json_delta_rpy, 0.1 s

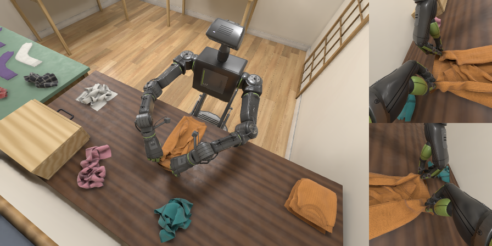R 648 -55 74, -1 0 -100, 62 79 -1, 0, tips 14 41 126, 23 53 126, 2 53 127, -13 47 122, -28 49 109. L 650 63 74, -1 0 -100, -61 79 1, 0, tips 16 -41 125, 22 -56 125, 7 -53 126, -12 -47 121, -28 -49 109. Base. Camera 899 189 886, -51 -23 -83, -48 88 5

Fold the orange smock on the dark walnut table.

{"right": {"position": {"x": -4.1, "y": 0.2, "z": 3.2}, "grip": 0.01}, "left": {"position": {"x": -4.1, "y": 0.1, "z": 3.2}}}
